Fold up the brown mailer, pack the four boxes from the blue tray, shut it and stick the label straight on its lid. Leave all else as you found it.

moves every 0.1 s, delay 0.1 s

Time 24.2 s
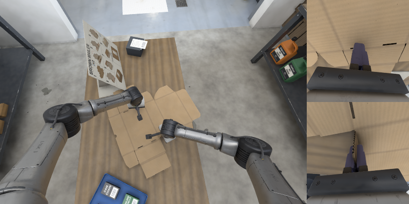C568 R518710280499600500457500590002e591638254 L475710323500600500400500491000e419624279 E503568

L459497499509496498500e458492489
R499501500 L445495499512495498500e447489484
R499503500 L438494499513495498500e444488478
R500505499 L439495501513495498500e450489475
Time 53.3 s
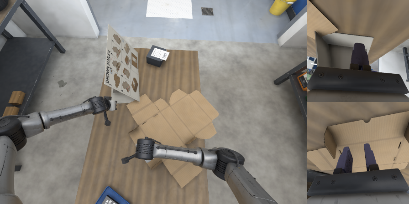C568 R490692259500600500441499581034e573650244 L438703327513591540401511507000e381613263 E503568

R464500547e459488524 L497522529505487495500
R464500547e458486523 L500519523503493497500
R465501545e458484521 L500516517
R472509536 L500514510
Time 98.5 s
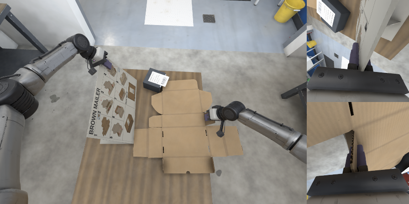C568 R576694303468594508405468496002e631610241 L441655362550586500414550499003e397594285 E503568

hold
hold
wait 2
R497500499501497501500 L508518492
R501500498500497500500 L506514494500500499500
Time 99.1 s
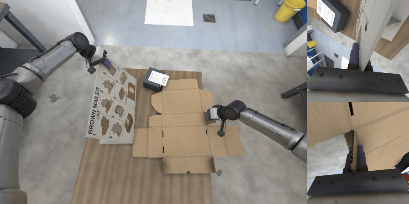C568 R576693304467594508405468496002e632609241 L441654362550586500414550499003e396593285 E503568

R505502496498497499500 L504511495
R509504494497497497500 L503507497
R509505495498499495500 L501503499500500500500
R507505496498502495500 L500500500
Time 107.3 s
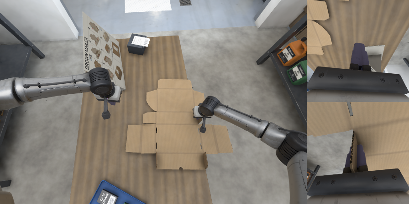C568 R564701308500600501400500499002e617618254 L454656310499600500400499508000e382584279 E503568

R459501516500497500500 L507551496501493499500
R467501512500497501500 L507550496500493500500
R477501509 L506549497500494500500
R485501506499498500500 L505547498500496500500
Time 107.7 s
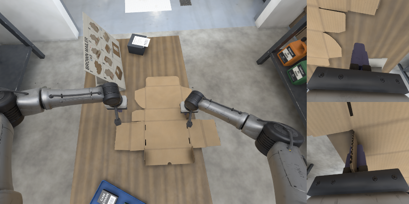C568 R548701314500600501400500495002e604621263 L457678309500600500400500497000e388596280 E503568

R493501503 L501542498500498500500e513521499
L500535499e511516499
L500524500
L500515500
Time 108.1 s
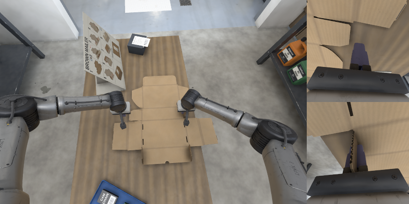C568 R545701316500600501400500494002e600622265 L458695308500600500400500494000e394606279 E503568

hold
L500502500
hold
hold
L500508499500499500500
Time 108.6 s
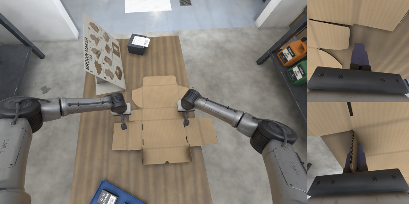C568 R545701316500600501400500494002e600622265 L458698308500600500400500494000e395608279 E503568

L499517498
L500519498
L501515499
L507509500
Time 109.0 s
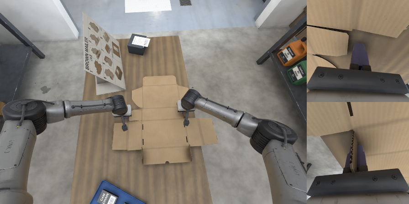C568 R545701316500600501400500493002e600622265 L458704308500600500400500493000e397611278 E503568

L512503501
L513500501
L510499500
L507495500
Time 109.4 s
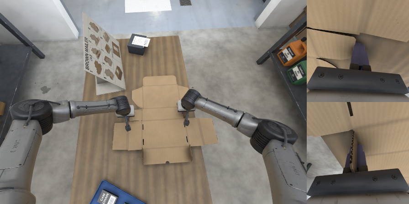C568 R546701316500600501400500493002e600622265 L462706308499600500400499493000e401614279 E503568

R498501499 L506490500501500498500e497493503
L508485501501500490500
L511482501501500482500
L516481500501500475500
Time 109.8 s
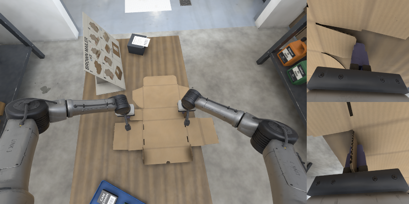C568 R546701316501600501400501493002e601622265 L463701308508600501401508493000e399611279 E503568

L521480500502500472500
L528482500502501473500
L532486500501501478500
L531489502501500487500e508504503
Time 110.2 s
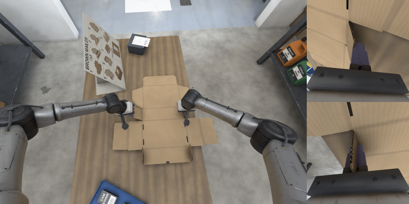C568 R545701316500600501400501493002e600622265 L472693309543590503410543494000e390611273 E503568

L532494502
L533501502500500503500
L532509501499500510500
L528514501499500515500
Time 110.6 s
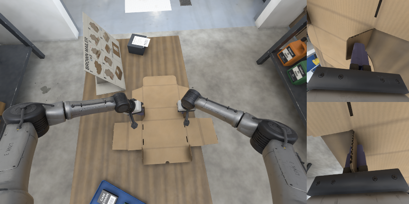C568 R545701316500600501400500493002e600622265 L486692310546589503411546494000e397614276 E503568

L524518501499500517500
L517519501499500518500
L511519501499500518500e542502512
L506515501499500516500
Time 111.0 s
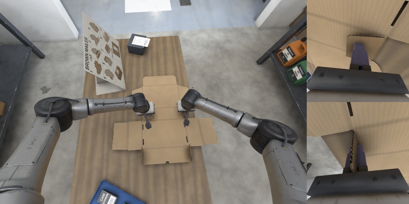C568 R545701316500600501400500493002e600622265 L495700310522597501403522493000e415617283 E503568

R499501499499500500518 L504511500499500513500
L502507500500500507500
L501507499
hold
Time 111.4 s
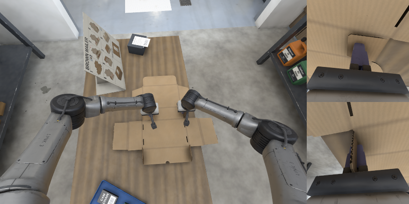C568 R545702316500600502400500493006e600622265 L496704311507600500400507493000e426617286 E503568

R501500500
hold
hold
hold
hold
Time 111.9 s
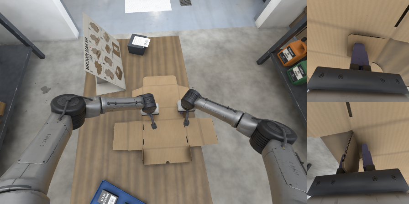C568 R545702316500600500400500493020e600622265 L497704311507600501401507493000e426617285 E503568

hold
hold
R501500500
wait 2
R501499500
hold
R501499500500500500540
R503497500500500500540
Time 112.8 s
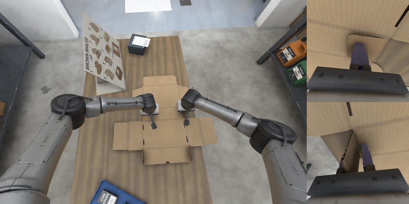C568 R545702316500600500400500493020e600622265 L497704311507600501401507493000e426617285 E503568

R504493500500500500540
R505491500500500500540
R504491499500500500540e507493502
R502494499500500500538
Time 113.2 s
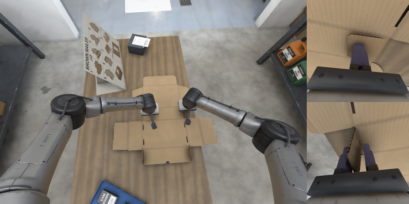C568 R546699316500600500400500493032e602621265 L497704311507600501401507493000e426617285 E503568

hold
hold
hold
hold
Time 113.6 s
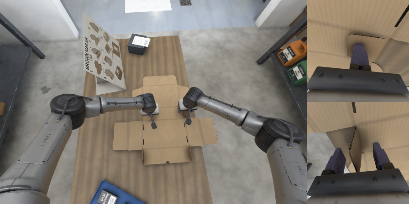C568 R547697316500600501400500493065e603619265 L497703311507600501401507493000e426617285 E503568

hold
R501490498503500500475 L501495500496500500540
R500477495506500500500 L501482501492500501500
R499464489510500501500 L502464503487500501500
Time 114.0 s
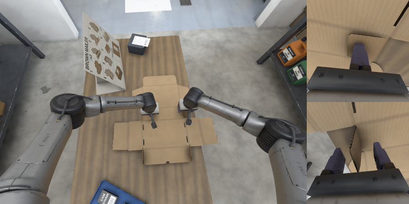C568 R547694315500600503400500493065e604619265 L497701311507600497400507493000e426617286 E503568

R498460481513500501500 L501452504483500500500e498477512
R501470465514500501500 L495450505481501500500
R503485451514500501500 L487458506480501501500
R504496442514500501500 L473475507479501501500
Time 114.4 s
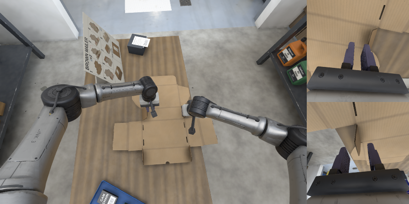C568 R547680304498597523400500493040e616614258 L495682313506596473400504492023e425609290 E503568

R504499440514500501500e523506463 L462492509479501501500
R504499439514500501500e520507462 L466512508480501501500
R504500439515500501500e517509459 L480526505483500500500
R505502439515500501500e513511457 L494532496488500500500
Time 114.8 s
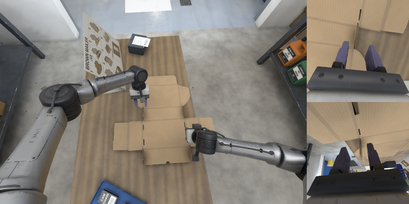C568 R549679279497590543400500493040e626617242 L482682316505584446400501493040e425608290 E503568

R505506440514500501500e510512457 L500532490494501500500
R503515446514500501500e505514459 L501525489498501501500
R502522454513500500500e500516464 L501516492
R500526472510499500500e495514477 L500507497
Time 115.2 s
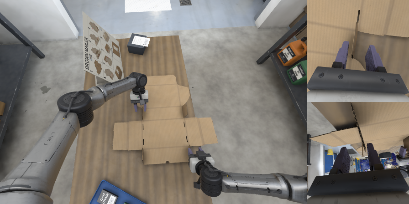C568 R551683255496579561400500493040e631622225 L482693313504579438400500493040e433616287 E503568

R499527491506499500500e493512491
R499522505
R499516508500500500460 L500500501500500500460
R500508505
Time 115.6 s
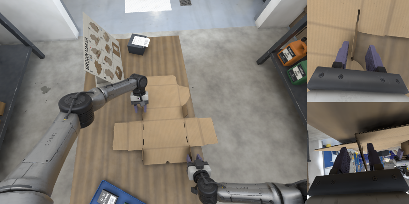C568 R550693251495574567400500493040e628627219 L482694312504579439400500493040e434617287 E503568

hold
L501500500
hold
hold
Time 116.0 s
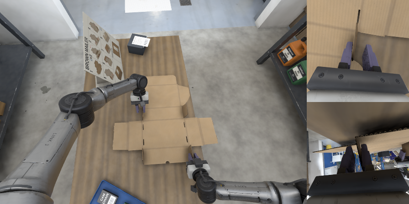C568 R550695252495575566400500493014e628628219 L482694312504579438400500493022e434617287 E503568

hold
hold
R500500500
hold
hold
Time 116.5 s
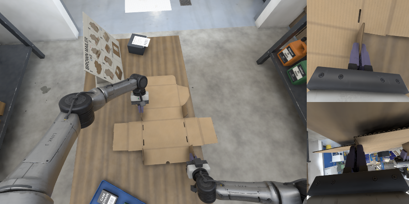C568 R550694252495575566400500492002e628628219 L482694312505579438400500493002e434617287 E503568

hold
R499498503493501500504 L500498498507500501504
R498495506485501499500 L502495495515500502500
R498492511478500498500 L501493491523501502500
R498491514474500498500e500487532 L501492487527501501500
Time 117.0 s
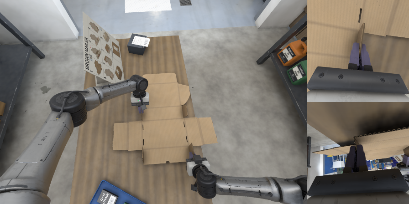C568 R550693253496584555400500493002e628627222 L483693311503587451400499492002e428615287 E503568

R498492517471501499500e497485538 L501493483530501501500
R497493519469501499500 L502495480530502501500
R497494521471501499500e490493531 L503496478528502501504e485488501
R496496526482502500500e489502519 L504499473521503500500e493493500
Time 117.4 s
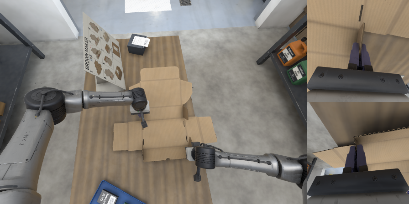C568 R550690259500599512400501492003e627620237 L483689305499600496400499491003e413609287 E503568

R495499530493503500500 L504503469512504499500e497502498
R494503532500503501504 L506508466503504499504
R494506532 L506512467
R495508528 L506514470
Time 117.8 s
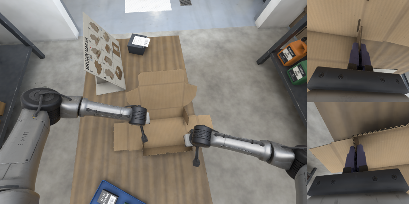C568 R549691270500600497400500492003e623620244 L483690295498599514400499491004e410608286 E503568

R495511524503502500500 L505515474
R495512518 L504514479497503499504
R495512512 L504513483
R496512507505501500500 L504512488
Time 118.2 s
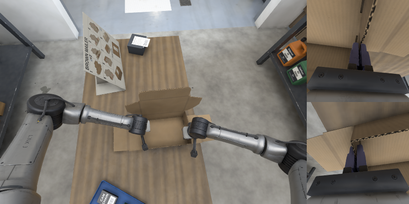C568 R549694278500600498400500493003e619622247 L484695287499599515400500491003e410613283 E503568

R496513503506501500500 L503512493
R496514501506501501500 L503512496
R496516500506501501500 L502511497
R497516500506501501500 L502511497
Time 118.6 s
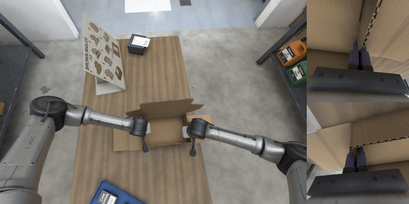C568 R548697280500600504400500492003e618623247 L484697286499599513400500491004e411615282 E503568

R497516499505501500500
R497515498 L502508496
R497514497
R498512496501502500500
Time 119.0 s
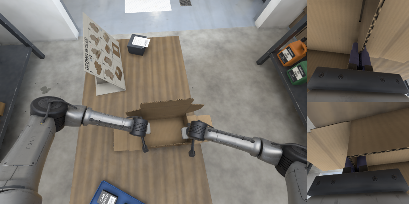C568 R548700281499600510400500491003e618624245 L484698286499599513400500491003e411616282 E503568

R498512496501502500540
R498511495500502500540
R498509495500502500540
R498509495500502500540
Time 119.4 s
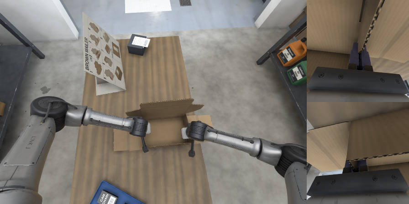C568 R548701281499599510400500491006e618625245 L484698286499599513400500492003e411616282 E503568

R500507496500502500540
R502507495500501500536
hold
hold
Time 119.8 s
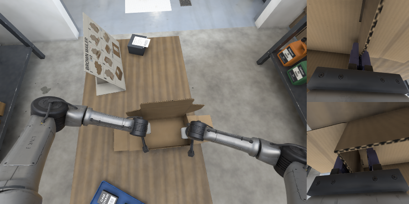C568 R547701281499600509400499492042e617625245 L484698286499599513400500492003e412616282 E503568

hold
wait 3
R501507496
R501508496
hold
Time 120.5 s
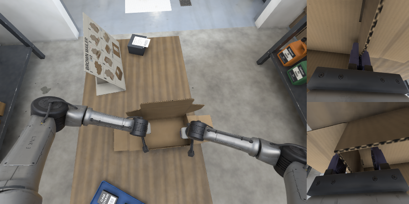C568 R547701281499600509400499492055e617625245 L484698286499599513400500492003e412616282 E503568

R502508496
R502508497
R501508501
R501508505
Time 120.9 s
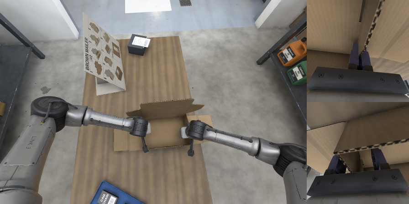C568 R547702282499600509400499492055e617626246 L484698286499599513400500492003e412616282 E503568

R501507508
R501506507
R502505502
R502505499
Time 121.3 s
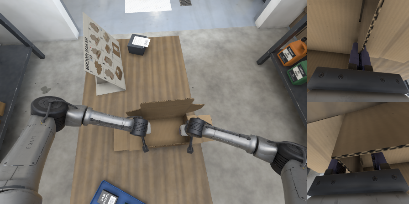C568 R547703285499600509400500492055e615626247 L484698286499599513400500492003e412616282 E503568

hold
hold
L501502498497501500490e502497503
R502505498501500500460 L501498501495500499500e501493504
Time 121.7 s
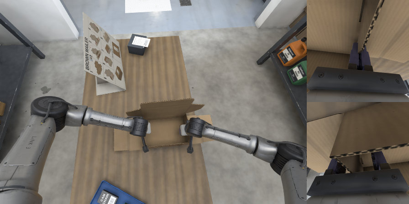C568 R547703285499600510400500493055e616626247 L484698286499599513400500492003e412616282 E503568

R502505498501500500460 L501498501
R502505498501500499460
L501500499
R501505498501500500500
